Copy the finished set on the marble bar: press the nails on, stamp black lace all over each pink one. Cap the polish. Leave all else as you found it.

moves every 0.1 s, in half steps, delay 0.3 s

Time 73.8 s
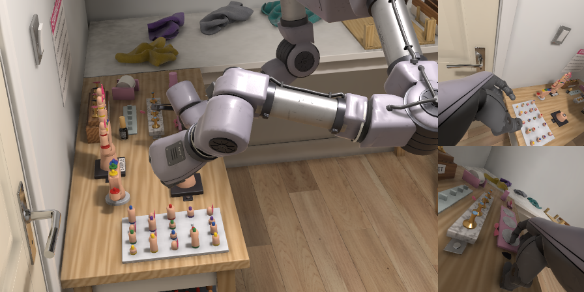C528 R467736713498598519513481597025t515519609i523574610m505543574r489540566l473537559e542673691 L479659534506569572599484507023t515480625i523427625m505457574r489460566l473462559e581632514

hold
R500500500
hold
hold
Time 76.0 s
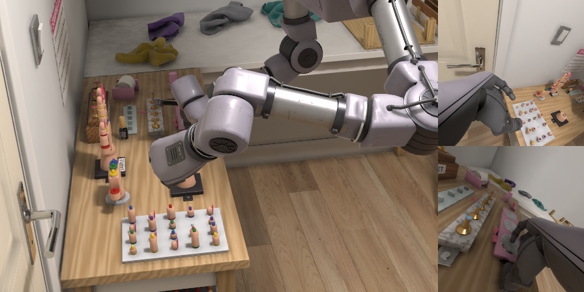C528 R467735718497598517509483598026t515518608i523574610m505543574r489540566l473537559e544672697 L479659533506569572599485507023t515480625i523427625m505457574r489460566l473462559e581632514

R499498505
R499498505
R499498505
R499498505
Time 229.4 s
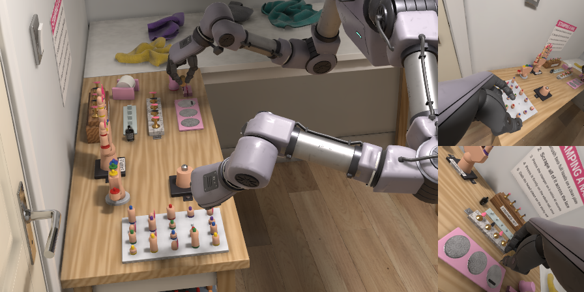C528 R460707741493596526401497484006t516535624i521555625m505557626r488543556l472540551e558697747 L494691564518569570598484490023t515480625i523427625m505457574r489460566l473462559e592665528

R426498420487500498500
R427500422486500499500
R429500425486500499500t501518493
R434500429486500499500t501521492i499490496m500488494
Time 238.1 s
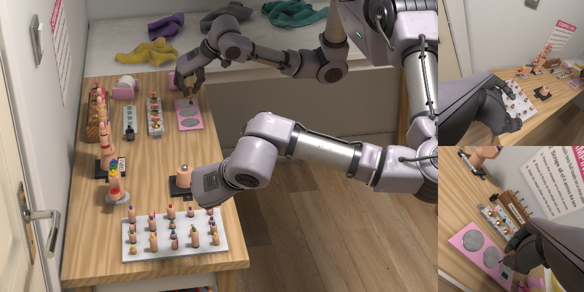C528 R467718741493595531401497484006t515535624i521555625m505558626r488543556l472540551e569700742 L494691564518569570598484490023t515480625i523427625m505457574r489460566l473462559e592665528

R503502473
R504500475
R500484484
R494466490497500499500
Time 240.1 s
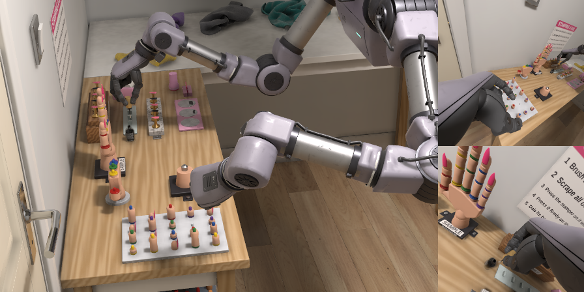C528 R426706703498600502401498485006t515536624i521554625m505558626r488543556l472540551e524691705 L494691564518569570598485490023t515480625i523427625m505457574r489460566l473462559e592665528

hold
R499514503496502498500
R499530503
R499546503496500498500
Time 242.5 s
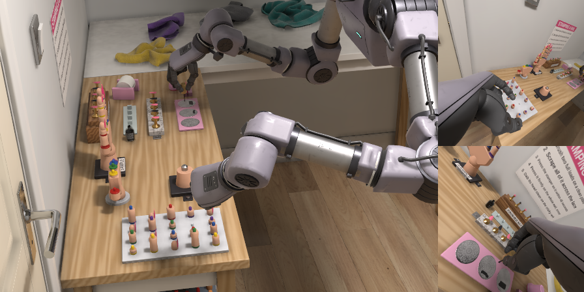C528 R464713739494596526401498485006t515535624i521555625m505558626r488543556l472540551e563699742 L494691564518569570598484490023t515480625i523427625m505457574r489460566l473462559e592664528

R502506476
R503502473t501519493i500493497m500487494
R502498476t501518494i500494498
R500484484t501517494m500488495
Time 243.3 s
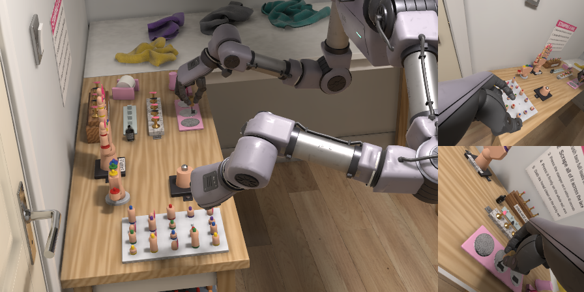C528 R468720734494595529401498485006t515535624i521554625m505558626r488543556l472540551e569703732 L494691564518569570598484490023t515480625i523427625m505457574r489460566l473462559e592665528

R430460450485500497500
R422480444485500497500
R418492441485500497500
R419500443486500499500t501518494
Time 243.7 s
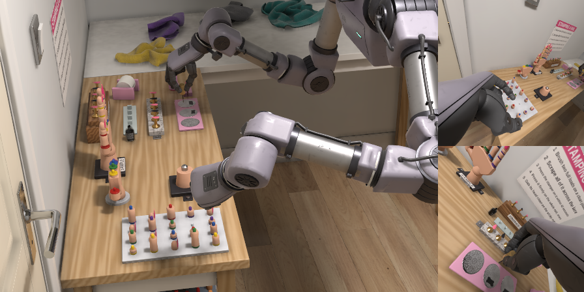C528 R460708729495598522401498485006t515535624i521554625m505557626r488543556l472540551e555702729 L494691564518569570598485490023t515480625i523427625m505457574r489460566l473462559e592665528

R418500441484500500500t501521492i500493497m500486493
R421500442484500500500t502523491i500492496m500485492
R423500445486500499500t502524490i499491496
R438500457490500499500
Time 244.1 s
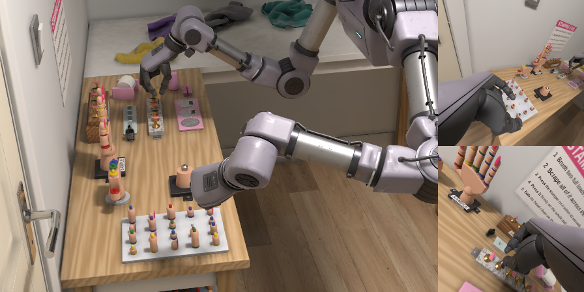C528 R443706716498599511401499485006t515535624i521554625m505557626r488543556l472540551e538698715 L494691564518569570598484490023t515480625i523427625m505457574r489460566l473462559e592665528

R461500472494500501500
R481500488
R496500498498500501500t501516495i500495499m500488494
R500500500
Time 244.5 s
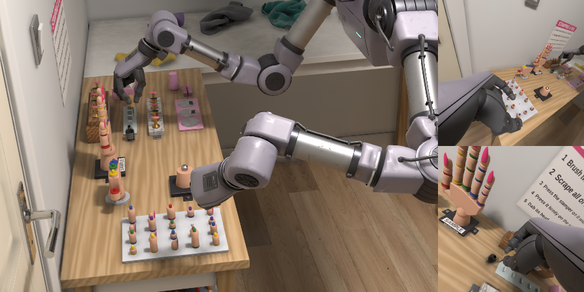C528 R428706704499600501401499485005t515535624i521554625m505558626r488543556l472540551e525691707 L494691564518569570598485490023t515480625i523427625m505457574r489460566l473462559e592665528

hold
Rt501517494
hold
hold
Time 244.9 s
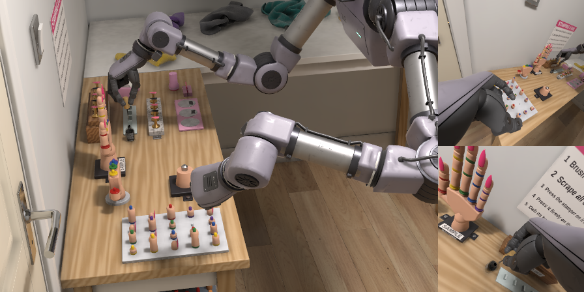C528 R425706702499600499401499485006t515535624i521554625m505557626r488543556l472540551e523690706 L494691564518569570598484490023t515480625i523427625m505457574r489460566l473462559e592665528

R501514502498500501500
R501530502497500502500
R501546502
R500552500498500501500
R499550498
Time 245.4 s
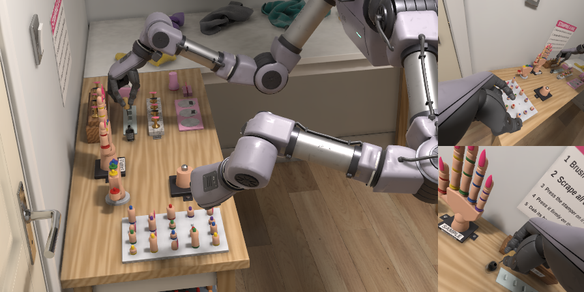C528 R425706702498600499401498485006t515535624i521554625m505558626r488543556l472540551e524690706 L494691564518569570598485490023t515480625i523427625m505457574r489460566l473462559e592665528

R500536500
R502502499
R503466501
R517450509496500500500
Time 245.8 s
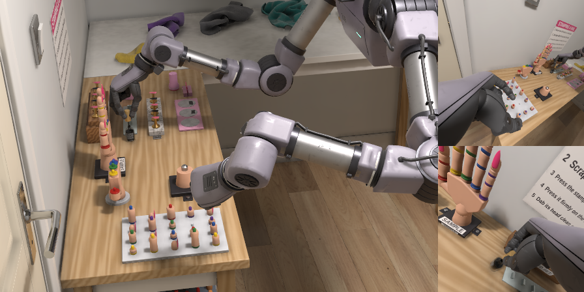C528 R425716702498600497401497485006t515535624i521554625m505558626r488543556l472540551e527693707 L494691564518569570598484490023t515480625i523427625m505457574r489460566l473462559e592665528

R537454520492500498500
R567484536486500496500t501518494i500494498m500487494
R590512548482500497500t501521492i500493497m500486493
R604526553480500498500t501523491i500492496m500485492
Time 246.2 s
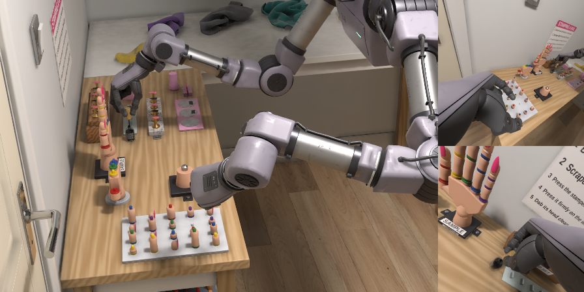C528 R427712703497600496401497485006t515535624i521554625m505558626r488543556l472540551e527693708 L494691564518569570598485490023t515480625i523427625m505457574r489460566l473462559e592665528

R604528553479500496500t502524490i500491496
R604528553479500496500
R602528552479500496500i500493498m500484492
R594526547479500496500
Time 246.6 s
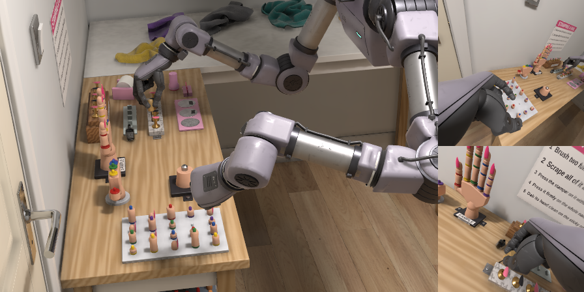C528 R444712712499599485401496486006t515535624i521554625m505558626r488543556l472540551e542699726 L494691564518569570598484490023t515480625i523427625m505457574r489460566l473462559e592665528

R576524540482500497500
R545520530
R516518523t501519493i500495498m500484492
R500512523497500499500t501515495i500497499m500486493
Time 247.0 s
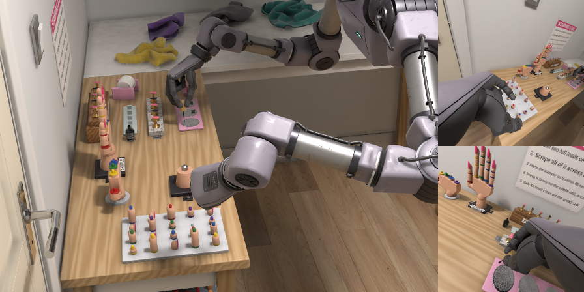C528 R465718722501596471401497486005t515536624i521553625m505558626r488543556l472540551e566692757 L494691564518569570598484490023t515480625i523427625m505457574r489460566l473462559e592664528

R496504525
R495500528
R495498524
R495486512
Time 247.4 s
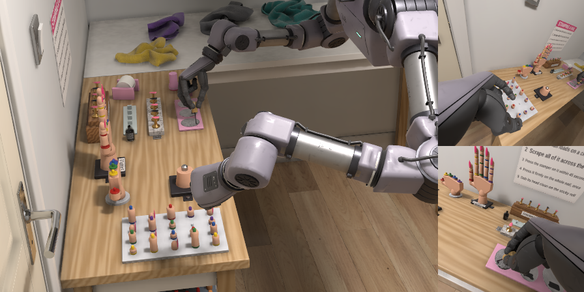C528 R470721727502594466401497486004t515536624i521552625m505558626r488543556l472540551e572682770 L494691564518569570598484490023t515480625i523427625m505457574r489460566l473462559e592665528

R493468500503500501500
R478446485510500501500
R458432471513500502500
R438440457515500503500t500517494m500485492
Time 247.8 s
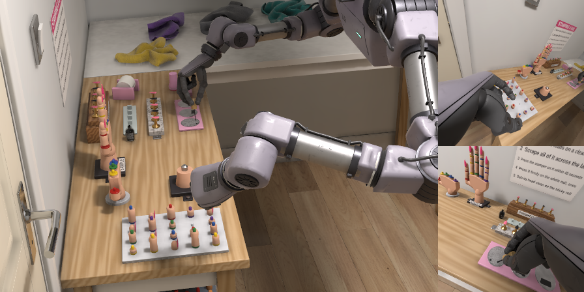C528 R469720732502594466401497486005t515536624i521553625m505558626r488543556l472540551e571676776 L494691564518569570598484490023t515480625i523427625m505457574r489460566l473462559e592665528

R426462448517500502500t500518493m500484491
R418482441517500502500t500519493i500496498
R415494440515500503500t501521492i500495498m500483491
R416498442515500503500t501522491m500482490
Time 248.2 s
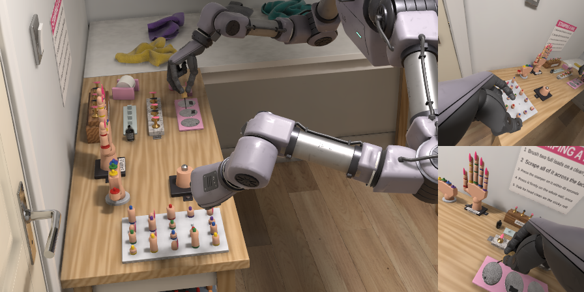C528 R461708727501597474401497486004t515536624i521552625m505558626r488543556l472540551e561685766 L494691564518569570598484490023t515480625i523427625m505457574r489460566l473462559e592665528

R416500442517500502500
R417500439517500502500i500497499
R421502442515500503500
R438496457513498502500
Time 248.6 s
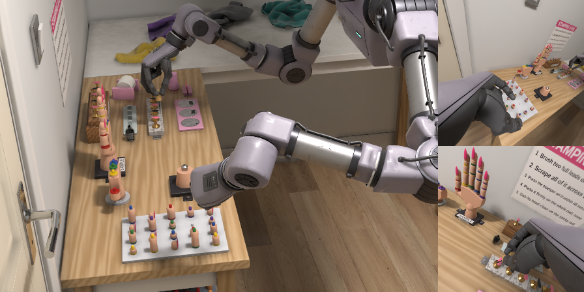C528 R444705715499599484401497486003t515536624i521551624m505558626r488543556l472540551e540697731 L494691564518569570598484490023t515480625i523427625m505457574r489460566l473462559e592665528

R458496471510500501500
R479498487505500501500
hold
hold
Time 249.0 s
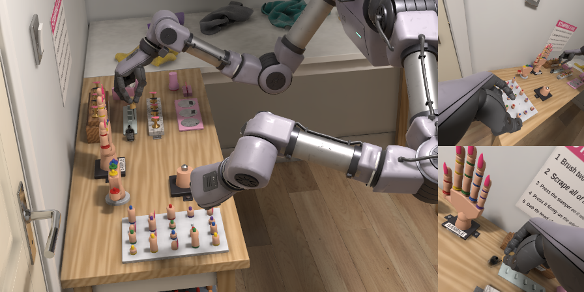C528 R428705704498600494401498485003t515537624i521551624m505558626r488543556l472540551e526692710 L494691564518569570598484490023t515480625i523427625m505457574r489460566l473462559e592665528

hold
hold
R516506507498500501500
R534512515497500502500
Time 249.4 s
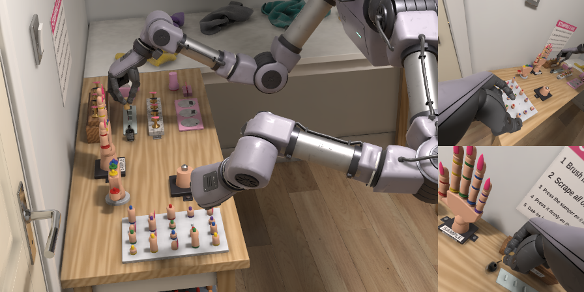C528 R426705702498600497401497485003t515537624i521551624m505558626r488543556l472540551e524690707 L494691564518569570598484490023t515480625i523427625m505457574r489460566l473462559e592665528

R561520530494502501500
R579524538491502501500
R592528544489500502500
R592530544489500502500
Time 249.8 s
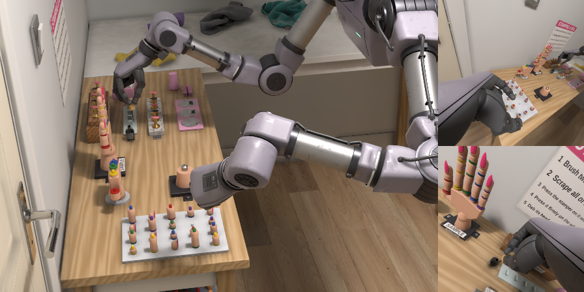C528 R430706704497600495401496485003t515537624i521552624m505558626r488543556l472540551e527692709 L494691564518569570598484490023t515480625i523427625m505457574r489460566l473462559e592665528

R593530546489500502500
R589528543488500500500
R589528543488500500500t500521492
R584528542489500502500
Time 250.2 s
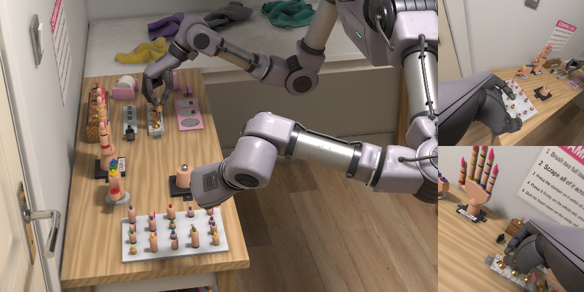C528 R449712713495599488401494487003t515537624i521552624m505558626r488543556l472540551e546700725 L494691564518569570598484490023t515480625i523427625m505457574r489460566l473462559e592664528

R567526533491500501500
R542522522
R514518517
R502514520t500522491i500497499m500481489
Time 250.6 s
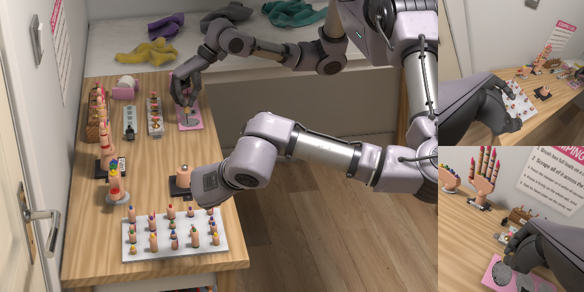C528 R467718722495598481401492487003t515537624i521552624m505558626r488543556l472540551e568697750 L494691564518569570598484490023t515480625i523427625m505457574r489460566l473462559e592664528

R498510524m500482490
R499506526
R497504527
R496502525t501521491m500481488
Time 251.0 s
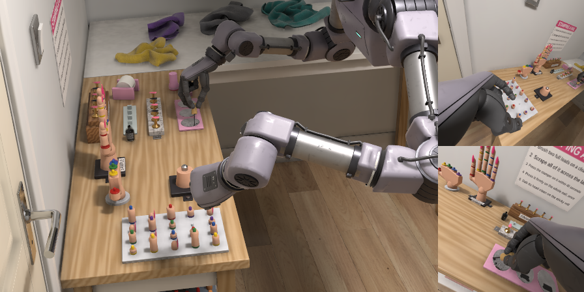C528 R470721726494598479401492487004t514537624i521552625m505558626r488543556l472540551e575690761 L494691564518569570598485490023t515480625i523427625m505457574r489460566l473462559e592664528

R494488513
R491470501504500500500
R476448486510500501500
R459434473513500502500
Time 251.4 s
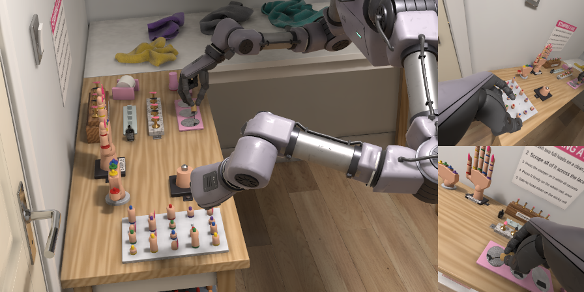C528 R470720731495598479401492487004t514537624i521553625m505559626r488543556l472540551e575685768 L494691564518569570598484490023t515480625i523427625m505457574r489460566l473462559e592665528

R439448459515500503500
R425468449517500502500t501518493i500497499m500483491
R417484439517500502500t501516494i500498499m500484492
R417494439515500503500t501518493i500497498m500482490
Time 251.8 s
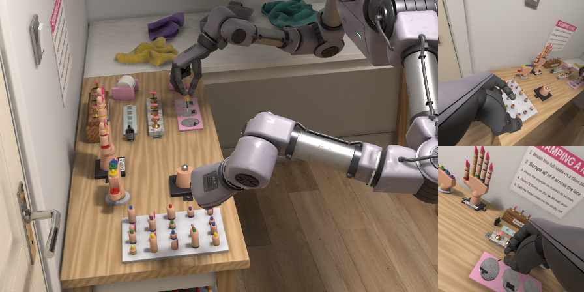C528 R464709727494599485401492487004t514537624i521552625m505559626r488543556l472540551e567688763 L494691564518569570598484490023t515480625i523427625m505457574r489460566l473462559e592665528

R416500442515500503500t502521492i500496498m500480489
R416500442517500502500
R416500442517500502500
R420500445515500503500m500481490
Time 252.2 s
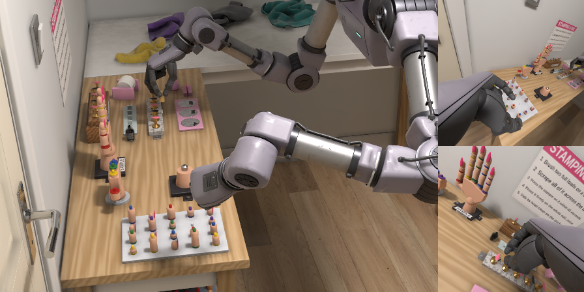C528 R447707716492600496401492486004t514537624i521552624m505559626r488543556l472540551e547700729 L494691564518569570598484490023t515480625i523427625m505457574r489460566l473462559e592665528

R437502458514500504500
R459502473
R481502488504500502500
Rt501514496i500499500m500484492
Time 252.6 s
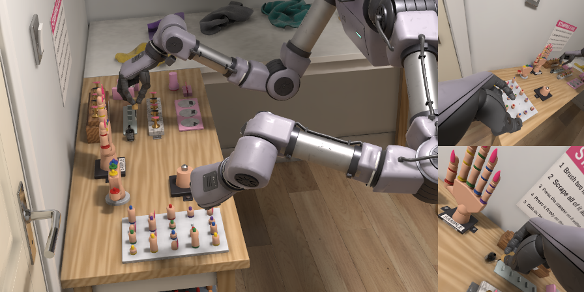C528 R430706704491599507401492485004t514537624i521552624m505559626r488543556l472540551e531695706 L494691564518569570598484490023t515480625i523427625m505457574r489460566l473462559e592665528

hold
R500502500t501514495
hold
hold
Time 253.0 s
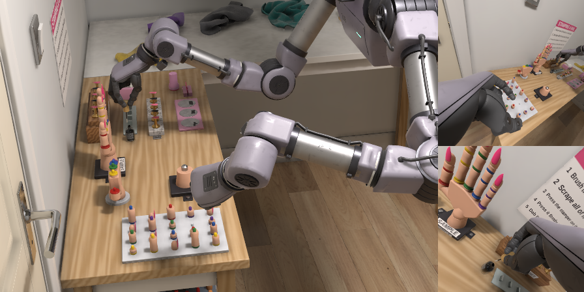C528 R426706702490599510402491484004t515537624i521553625m505559626r488543556l472540551e528692700 L494691564518569570598484490023t515480625i523427625m505457574r489460566l473462559e592665528

hold
R501502502504490500500
R501504502509478499500
R503506501512468497500
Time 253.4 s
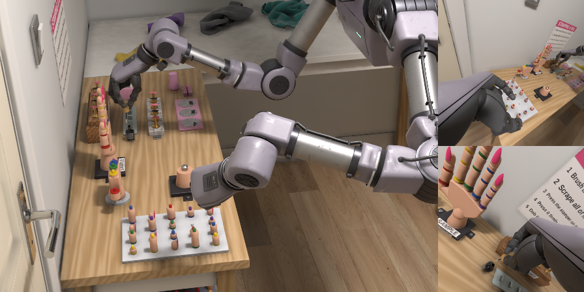C528 R426707702490599510402491484004t515536624i521553625m505559626r488543556l472540551e528692700 L494691564518569570598484490023t515480625i523427625m505457574r489460566l473462559e592665528

R503508501512466497500
R500512500509476499500
R500520500504490500500
R502524499
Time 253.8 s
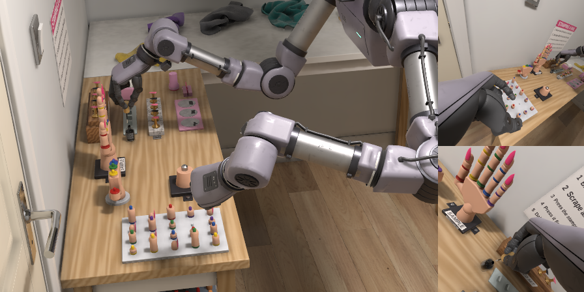C528 R426708702489598515406494467004t515536624i521553625m505559626r488543556l472540551e528692702 L494691564518569570598484490023t515480625i523427625m505457574r489460566l473462559e592665528

R502526499
R503540501499500498500t501517494i500498499m500483491
R505554501t503520492i499492496m500487495
R512566500t503523491i499491496m500486494
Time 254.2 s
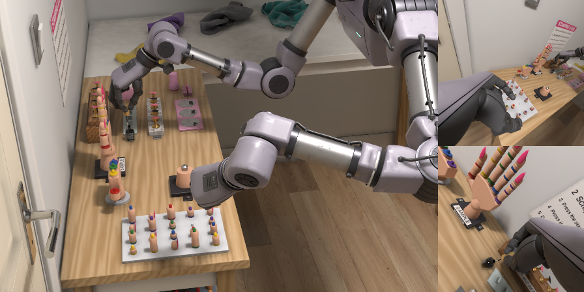C528 R426710702487598517409494460004t515536624i521552625m505558625r488543556l472540551e528693703 L494691564518569570598485490023t515480625i523427625m505457574r489460566l473462559e592664528

R504544500
R497518499t501520493i500495498m500487495
Rt501516494i500497498m500489495
hold
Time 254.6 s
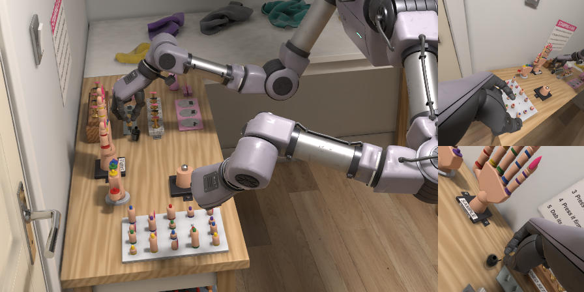C528 R427719702488598517409496460003t516537624i521551624m505558626r488543556l472540551e530694704 L495692564518569570598484490023t515480625i523427625m505457574r489460566l473462559e592665528

Rt500515494i500496498
Rm500488495
hold
Rt500512496i500497499m500491496
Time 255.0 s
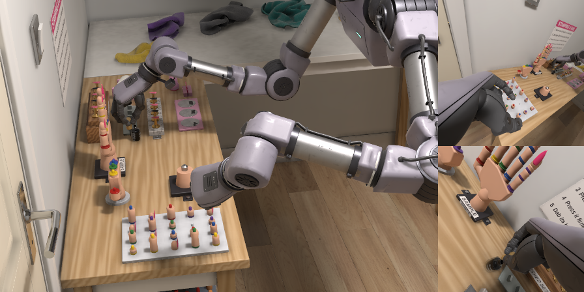C528 R426721702488598517409495460003t516537624i521552624m505559626r488543556l472540551e531694704 L494691564518569570598484490023t515480625i523427625m505457574r489460566l473462559e592665528

Rt500504499i500499500m500497499
Rt500499500i500501500m500500499
Rm500501500
Rt500499500i500501500
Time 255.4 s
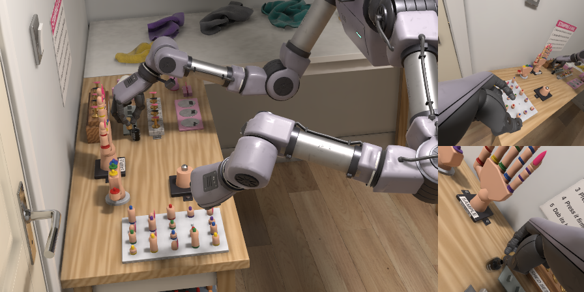C528 R426721702488598516408495460004t516537624i521552624m505559626r488543556l472540551e531694704 L494691564518569570598484490023t515480625i523427625m505457574r489460566l473462559e592665528

Ri500502500m500501500
Rt500497500i500504500m500503500
Rt500493500i501511501m500506499r500499503l500499502
Rt500491500i501515501m500508499r500499505l500499504
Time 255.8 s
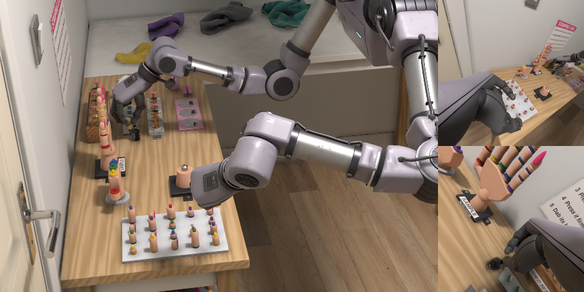C528 R426721702488598516408495460008t515534624i521553624m505561626r488543556l472540551e531694704 L494691564518569570598484490023t515480625i523427625m505457574r489460566l473462559e592665528

Ri501511501m500506499r500499505l500499505
Rm500502500r500499506l500499505
Ri500502501r500499505l500499504
Rr500499504l500499504
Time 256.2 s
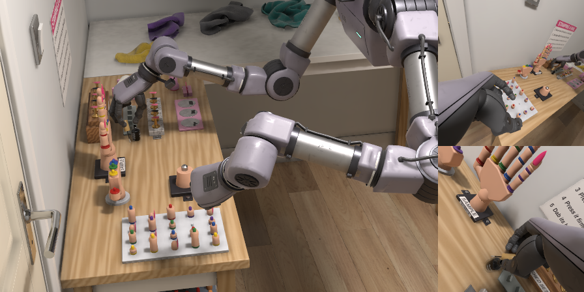C528 R426721702488598516408495460024t515527624i522565625m505568625r488542559l472539553e531694704 L494691564518569570598484490023t515480625i523427625m505457574r489460566l473462559e592665528

hold
hold
hold
R500480500
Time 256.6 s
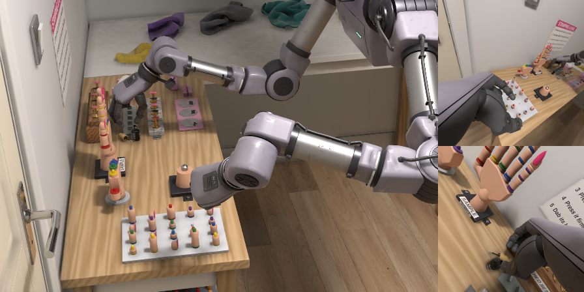C528 R426721702488598516408495460029t515525624i522569626m505569626r489540565l473538559e531694704 L494691564518569570598484490023t515480625i523427625m505457574r489460566l473462559e592665528

R498462501499498498500
R497454502493496495500
R497460506482492489500
R496474509476488486500
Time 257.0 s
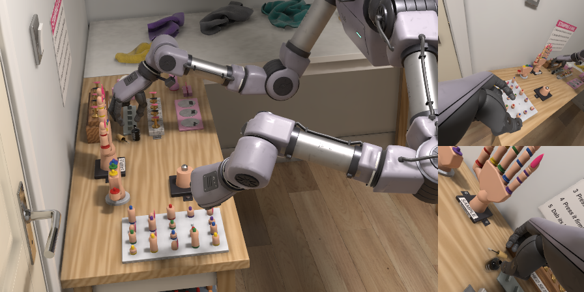C528 R426718702488598516409495460029t515525624i522569626m505569626r489540565l473538560e531694704 L494691564518569570598484490023t515480625i523427625m505457574r489460566l473462559e592665528

R496486509476488486500
R499496505485492490500
hold
hold
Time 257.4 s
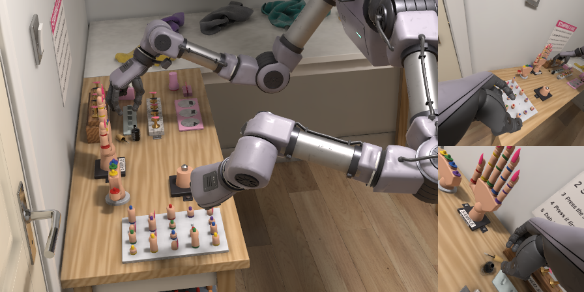C528 R426711703495600504411497454029t515525624i522569626m505568626r489540565l473538560e525691710 L494691564518569570598485490023t515480625i523427625m505457574r489460566l473462559e592664528

hold
hold
hold
Rt500496501i501505501m500496498
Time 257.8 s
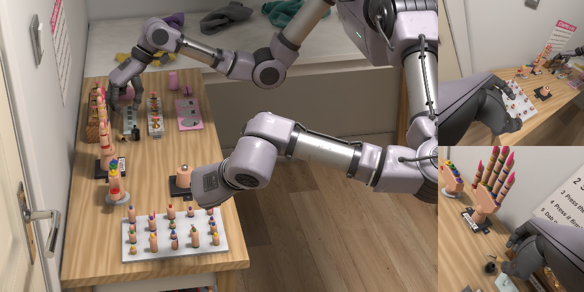C528 R426711703498600499412498452029t515525624i522569626m505568626r489540565l473538560e523690714 L494691564518569570598484490023t515480625i523427625m505457574r489460566l473462559e592665528

Rt499485502i501517502m500483486
Rt500473501i503525501m500475466
Rt500470499i503530498m500482461
Rt500476497m500492465
Rt500487497m500498483
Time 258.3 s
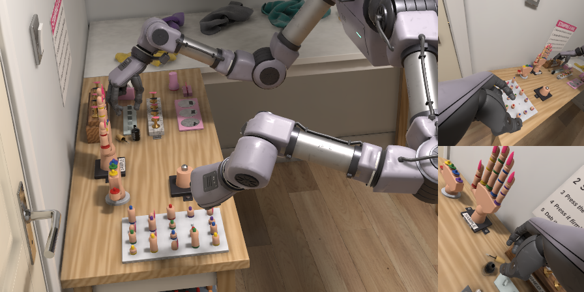C528 R426711703498600499412497452037t515516626i523579628m505557617r489540565l473538560e523690714 L494691564518569570598484490023t515480625i523427625m505457574r489460566l473462559e592665528

hold
Rm500500497
R500500500500498500500t500501500i500498500
R497500506506494503500t500505501i499495500
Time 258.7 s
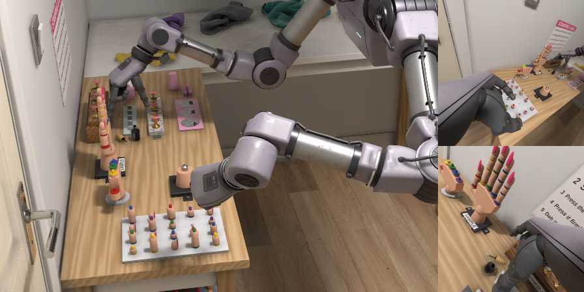C528 R426711703498600499412497452069t515489623i526603625m505543577r489540565l473538560e523690714 L494691564518569570598484490023t515480625i523427625m505457574r489460566l473462559e592665528

R495502515516488507500t500508501i499492500
R493504520523484508500t500508501i499494499
R492506523527480510500t500507500
R492504526529480511500t500505500i500501499
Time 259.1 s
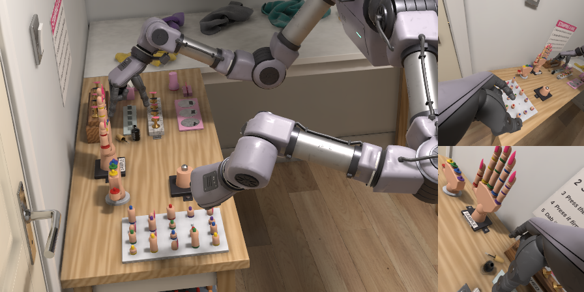C528 R425711704496600502414498450064t515491624i525597627m505543575r489540565l473538560e523690714 L494691564518569570598484490023t515480625i523427625m505457574r489460566l473462559e592665528

R494506526529480511500t500502500i500499500
R493506525529480511500t500501500i500500499
R493508525529480511500i500499500
R493508525529480511500
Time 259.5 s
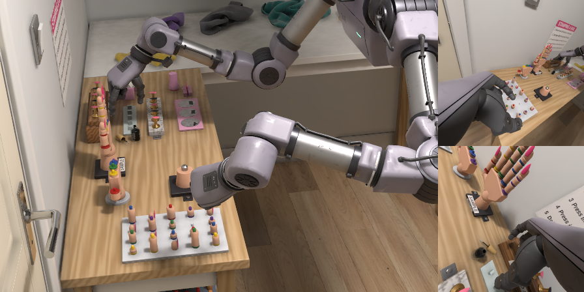C528 R423712710487597520422502438053t515500624i525593626m505543575r489540565l473538560e523690714 L494691564518569570598484490023t515480625i523427625m505457574r489460566l473462559e592665528

R494512522527480510500
R496524516520486507500
R497536511511492503500
R499542505504498502500
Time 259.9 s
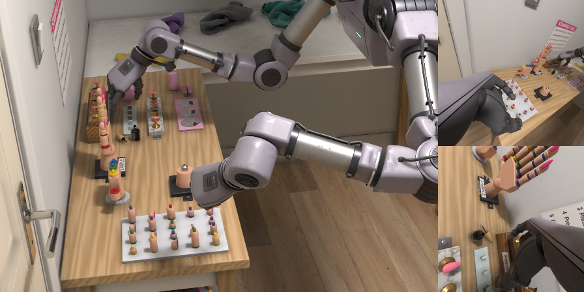C528 R421713716475589537431510428053t515500624i525592626m505543575r489540565l473538560e524690713 L494691564518569570598484490023t515480625i523427625m505457574r489460566l473462559e592665528

R499546503
R502544499
R502536499
R500518500
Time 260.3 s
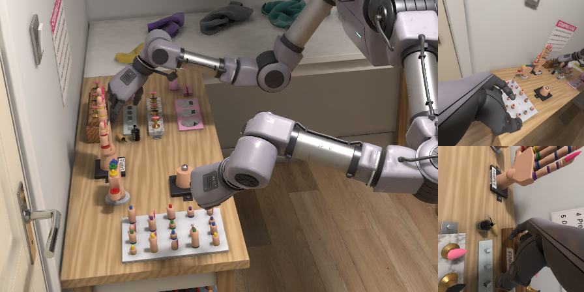C528 R420721718470586542434514426053t515500624i525592626m505543575r489540565l473538560e526692713 L494691564518569570598484490023t515480625i523427625m505457574r489460566l473462559e592665528

hold
R500500500
hold
hold
